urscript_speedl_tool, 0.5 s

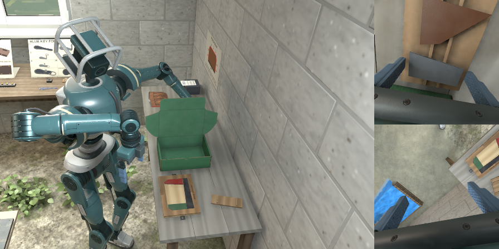R -149 816 830, 0 100 0, 37 0 93, 110. L 111 1271 1619, -1 100 -1, 98 1 18, 110. Base. Camera 2064, 3 59 81, 100 -6 0

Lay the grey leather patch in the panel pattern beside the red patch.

speedl(in_tool([0.000, 0.000, 0.000, 0.00, 0.00, 0.00]), a=5) # right
rq_move(0) # right
speedl(in_tool([-0.001, 0.000, 0.008, -0.01, 0.01, 0.00]), a=5) # left
rq_move(32) # left
set_base([0.000, 0.000, 0.000])
